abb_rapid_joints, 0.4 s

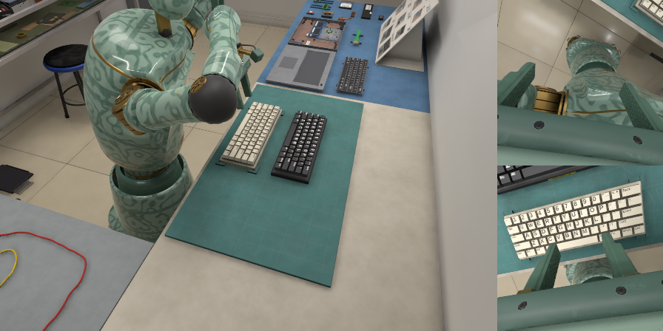R joints 142 35 -83 131 -108 120 -108, 406 -122 154, 26 -6 -96, -27 -96 -1, 55. L joints 156 43 -69 118 -89 146 -144, 301 176 292, 0 0 -100, 0 -100 0, 110. Torso joints 130. Base. Camera 479 -936 697, -5 71 -70, 100 7 0
T_ROB_R: MoveAbsJ [142.3,35.0,-82.7,131.5,-108.2,119.5,-107.6], vmax, fine, tool0;
T_ROB_R: g_MoveTo 54.9;
T_ROB_L: MoveAbsJ [156.5,43.0,-69.4,118.1,-89.0,145.9,-143.8], vmax, fine, tool0;
T_ROB_L: g_MoveTo 110.0;
Set_torso [129.9];
Set_base [0.0,0.0,0.0];

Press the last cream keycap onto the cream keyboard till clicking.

Stop;
